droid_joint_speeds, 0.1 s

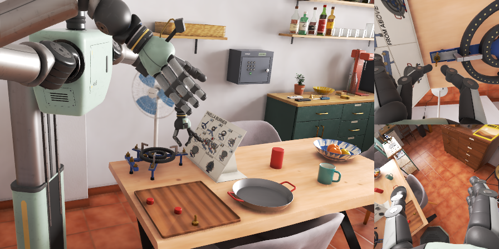R joints 53 103 -15 131 -67 4 -131, 495 -410 642, 79 9 -60, -4 -98 -19, 126, tips 0 -75 145, 23 74 147, 0 74 147, -23 74 147. L joints 38 82 -72 73 -50 11 97, 384 631 122, 12 -12 -99, -96 -27 -8, 16, tips 0 17 145, 23 -102 130, 0 -16 146, -23 -98 133. Torso joints 885. Base. Camera 538 -1171 789, -7 95 -29, 99 10 6

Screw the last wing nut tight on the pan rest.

[0.03, 0.02, -0.03, 0.01, 0.02, 0.01, 0.00, 0.00, 0.000, 0.000, 0.000, 0.000, 0.000, 0.000, 0.000, 0.000, 0.000, 0.000, 0.000, 0.000, 0.48, -0.50, -0.04, -0.65, -0.96, -0.26, -0.43, 0.87, 0.000, 0.000, 0.000, 0.000, 0.000, 0.000, 0.000, 0.000, 0.000, 0.000, 0.000, 0.000, 0.000, 0.000, 0.000, 0.00]
